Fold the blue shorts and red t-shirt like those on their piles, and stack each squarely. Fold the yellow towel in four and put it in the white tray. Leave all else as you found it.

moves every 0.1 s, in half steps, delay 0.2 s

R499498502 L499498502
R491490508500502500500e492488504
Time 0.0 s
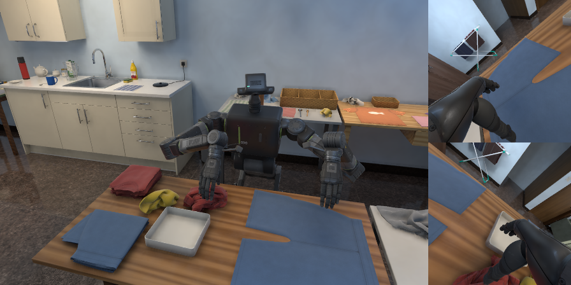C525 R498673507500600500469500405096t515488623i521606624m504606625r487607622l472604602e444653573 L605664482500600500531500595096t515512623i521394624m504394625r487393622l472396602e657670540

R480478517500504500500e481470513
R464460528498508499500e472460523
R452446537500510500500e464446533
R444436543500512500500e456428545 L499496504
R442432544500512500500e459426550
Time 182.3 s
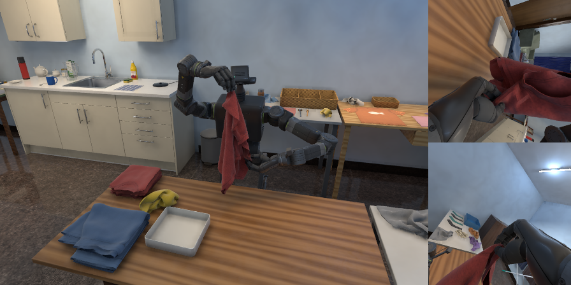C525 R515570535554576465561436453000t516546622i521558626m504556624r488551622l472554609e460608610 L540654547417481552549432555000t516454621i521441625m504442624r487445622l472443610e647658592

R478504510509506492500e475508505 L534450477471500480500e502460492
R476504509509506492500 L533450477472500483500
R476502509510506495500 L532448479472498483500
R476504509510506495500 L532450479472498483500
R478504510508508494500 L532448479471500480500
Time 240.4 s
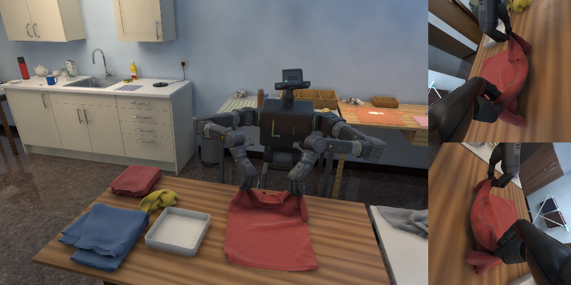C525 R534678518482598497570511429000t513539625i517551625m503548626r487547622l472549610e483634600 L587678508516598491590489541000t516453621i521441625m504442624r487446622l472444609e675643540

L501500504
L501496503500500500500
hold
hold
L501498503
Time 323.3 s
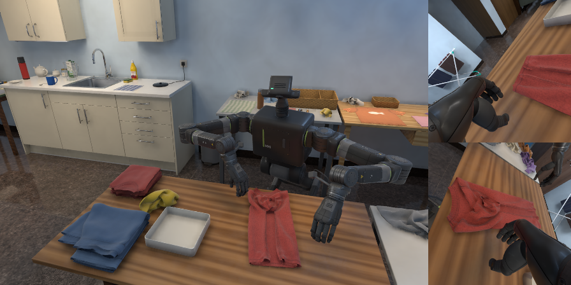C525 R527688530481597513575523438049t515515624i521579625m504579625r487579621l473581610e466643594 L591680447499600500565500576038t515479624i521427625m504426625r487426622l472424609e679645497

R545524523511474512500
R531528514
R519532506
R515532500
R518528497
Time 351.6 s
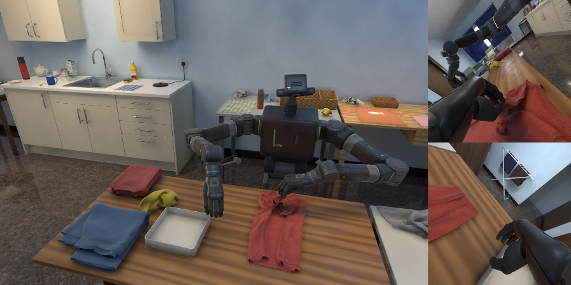C525 R502676478500600500507500400041t515519624i521574625m504575625r487576622l472577609e475641575 L579690518462592508590539480000t515454622i522444625m504444625r487448622l472446609e694662521

L524540484503510509500
L519540485501512509500
L514534490502510507500
L508524494501506504500
L505514497
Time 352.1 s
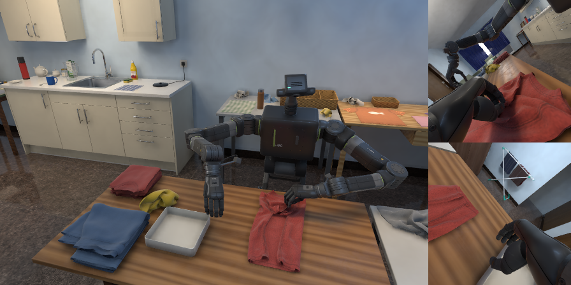C525 R502676478500600500507500400041t515519624i521574625m504575625r487576622l472577609e475641575 L584699515456589514585546474000t515453622i522444625m504444625r487448622l472446609e697670526

hold
hold
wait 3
L507502498499500496500
L512504495498500493500
hold
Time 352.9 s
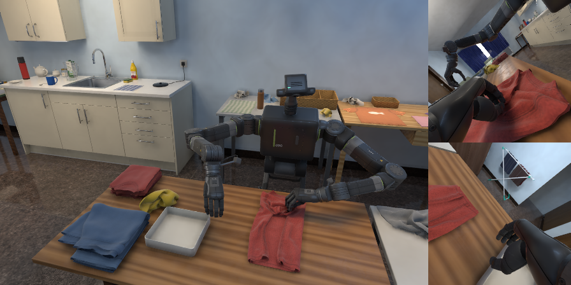C525 R502676478500600500507500400041t515519624i521574625m504575625r487576622l472577609e475641575 L585701514455588514584547473000t515453622i522444625m504444625r487448622l472446609e697671526

L504500499
hold
hold
hold
L499494502497500491500t502489495i498508497r500499500l500499500
L499490502495500484500t501498499i499504499m500501499r500497500l500497500
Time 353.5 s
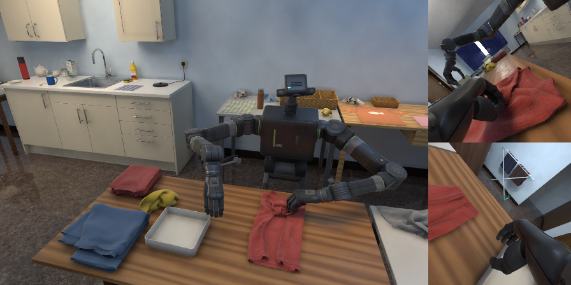C525 R502676478500600500507500400041t515519624i521574625m504575625r487576622l472577609e475641575 L586702513458590513586544473000t515454622i522444625m504444625r487448622l472446609e698671526

L499486502492500479500t500513502i499494500m500493500r500489500l500491500e487464475
L499486502494500479500t501520503i500489501m500489501r500485500l500487500
L499488502496500486500t501521503i500488501m500488501
Lt500511501i500493501m500494501l501492500
hold
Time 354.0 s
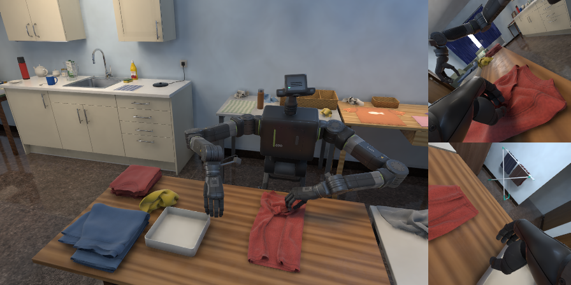C525 R502676478500600500507500400041t515519624i521574625m504575625r487576622l472577609e475641575 L586700513472596509591529471021t515470624i521434626m504434625r487434622l472434609e695664522

hold
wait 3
R505498497 L503486499497496495500t500501500i500499500m500499500r500499500l500499500
R511498491 L506470495497490491500t500502500i500498500m500498500r500498500l500498500
R518500483 L505454485495482484500t500503500m500497500r500497500l500497500
R524502478t500501500r500499500 L504452474496476480500t500502500m500498500r500498500
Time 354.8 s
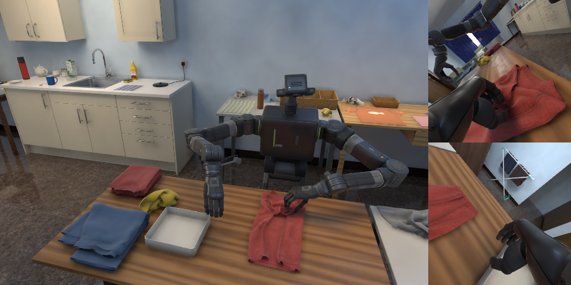C525 R502676477500600500507500400041t515519624i521574625m504575625r487576622l472577609e475641574 L587698512474596508592527473027t515474624i521432626m504432626r487432622l473430609e695662521

R529506474500498500500 L500458454497470482500t500502500i500499500r500498500l500498500
R532508470 L498470439500466487500i500498500m500499500
R535508469 L496478427501464490500l500499500
R535506469498498499500l500499500 L495482423501464492500t500502500m500498499r500499500l500499500e478476483
R537506470m500499500e529498467 L494484420501464492500t500501500l500499500e474476481
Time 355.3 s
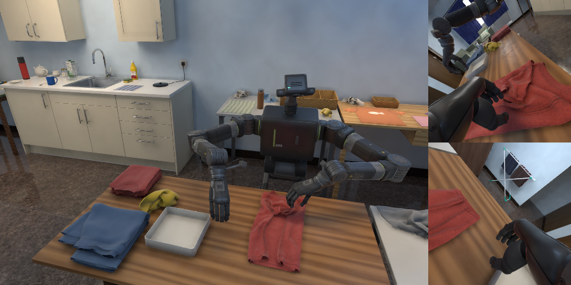C525 R508678470500600500508500400040t515520624i521574625m504575625r487575622l472577609e481642567 L588689502487599502599513496033t515477624i521429626m504429626r487428622l473427609e692654517

R537508470 L494484418501464492500t500502500i500499500m500499500r500499500l500498500e470478482
R537506470500498500500 L492484418501464492500t500501500l500499500e464480480
R535508469r500499500 L494484418501464492500m500499500r500499500l500499500
R535508469i500499500 L492486418501464492500t500501500
R535508469497498501500 L490488419501464492500
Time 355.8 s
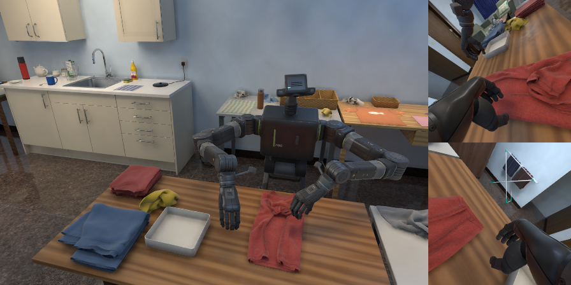C525 R517680462500600500510500400039t515520624i521574625m504574625r487575622l472576609e488642558 L586686481494600500596506526036t515479624i521428626m504428625r487427622l473425609e684648512

R537512470 L484494417501464492500
R537518470 L479500414498464493500
R537522470500500500500 L472512409499464497500
R539526468 L466518408498462499500e423496484
R539526468 L463524406498462499500e414498487
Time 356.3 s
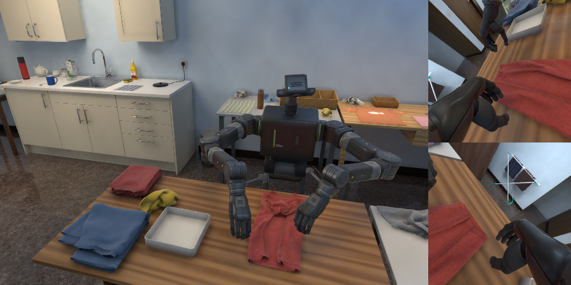C525 R526684454500600500511500401039t515520624i521573625m504574625r487574622l472576609e498644551 L583685459500600501584499555037t515479624i521428626m504427625r487427622l473425609e670646507

R539526470 L463522411496464499500e405500489
R531520476 L469520425497470501500e414504494
R524514483 L478512445497478501500
R513504493 L488504471
R506500500 L494502492498496499500
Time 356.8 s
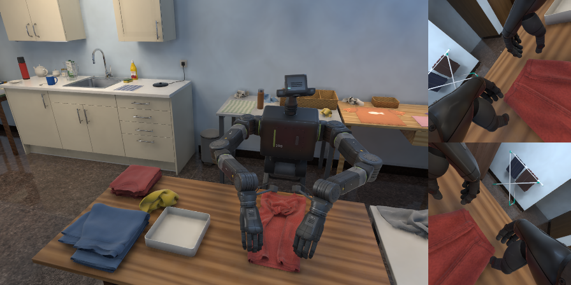C525 R535690446500600500511500401039t515520624i521573625m504574625r487574622l472576609e508646545 L574691437500600501564499577037t515480624i521427626m504427625r487427622l473425609e650645505

hold
hold
L501498503
R500504500i500501500r500501500 L499502502t500501500i500499499m500499500r500499500l500499500
R499512497500502500500 L493512502
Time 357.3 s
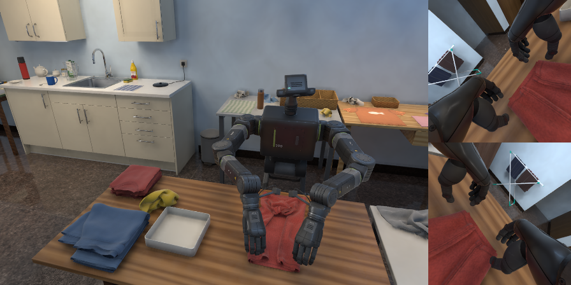C525 R536691445500600500511500401039t515520624i521573625m504574625r487574622l472576609e509646544 L573691435500600500561500579037t515480624i521427626m504427625r487427622l473425609e647645505

R495526494502504501500t500498500i500502500m500502500r500502500l500501500 L484526499t500502500i500497499m500498500r500498500l500497500
R492536491502506501500 L477538495501498498500i500498500l500498500
R493544489502506501500t500498500i500502500m500502500r500502500l500502500 L473542493503498499500t500502500i500497500m500498500r500498500l500498500
R495542490502506501500 L477542495503498499500r500498500
R495534494t500499500m500501500 L484536497501498498500l500499500
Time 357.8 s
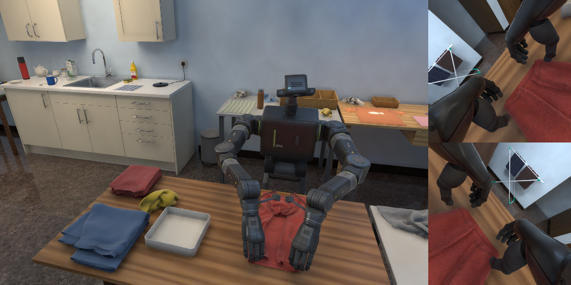C525 R535699443500600501507501400042t515518624i521575625m504576625r487576622l472577609e513649543 L569699433501600501561498580042t514481624i521425625m504425625r487424622l473422609e640649506

R498524499 L492524499
R499516502500500500500 L497514503
R501508503 L501508503
R501504504 L503504503
Lt501501500
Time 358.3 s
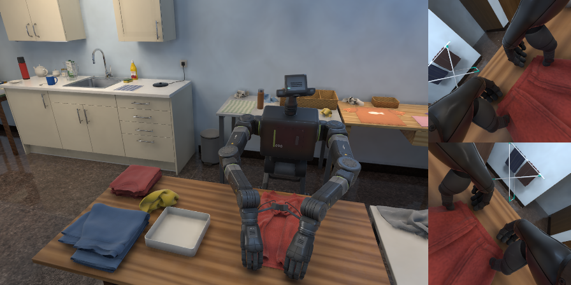C525 R534705441500600502506502400044t515517624i521576625m504576625r487577622l472578609e517652542 L567705432502600502560497580044t514482624i521423625m504424625r487423622l473421609e635651507

L501504503
hold
hold
Rt501499500
Rt501502500i500499500r500496500l500496500 Lt501500500r500504500l500503500
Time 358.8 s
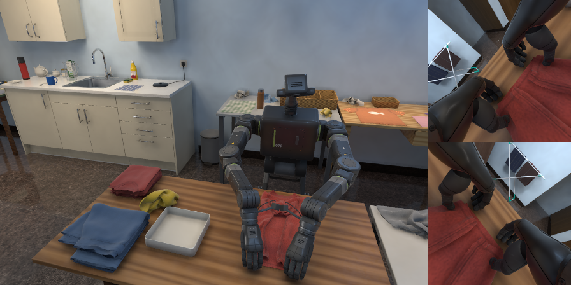C525 R534705442500600502506502400044t515518624i521576625m504576625r487577622l472578609e517652542 L567705433502600502560497580043t515482624i521424625m504424625r487423622l473421609e635652507

R500504506t501508499i500496499m500498499r500494500l500495500 L503504505t501494500i500503500m501501500r500505500l500505500
R500504506500500500500t500504500i500496500m500496500r500496500l500497500 L505504506500500500500t501487499i500506500m501503500
R499504508t501506500i500497500m500498500r500497500l500497500 L506504508t502480496i500510499m500505499
R500502506502500501500t500500501i500500501 L505504506m500506499r500503500l500503500
R499504508m500499500r500498500 L505502506502500501500t502482495i500510498m500507499r500505500l500504500
Rt501507499i500495499m500497500r500497500l501497500 L505500506i500508498m500507499r500505500l500505500
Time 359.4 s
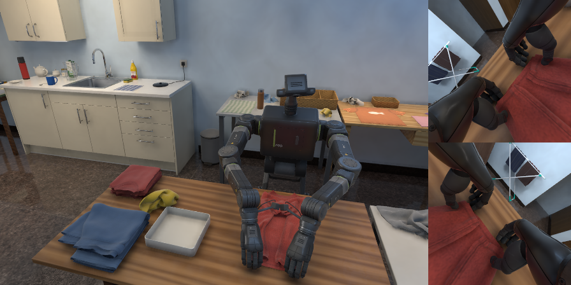C525 R534705443500600503506503400036t515522624i521572625m504574625r487571622l472573609e516652542 L567705433502600502560497580021t516466621i521432624m504428624r487428622l472427609e636652507

R499504510t502517496i500490498m500494499r500496500l501496500 L506500508t501492498i499507499m500506500r500505500l500505500
R499504510t502522494i499487497m500493499 L504500508501500498500t500495499i499505499m500505500r500504500l500505500
R499502508500500500500t502519495i499490498m500494499r500497500l500497500 L505500506i500505499m500504500r500504500l500504500
R500500506t501512496i500492498m500494499r500496500l500496500e500494500 L505500506t500495499i500506499m500504500r500504500l500504500
R499500508502500501500t501507498i500494499m500495499r500495500l500495500e500494500 L506500508t500494499i500507499r500504500l500503500
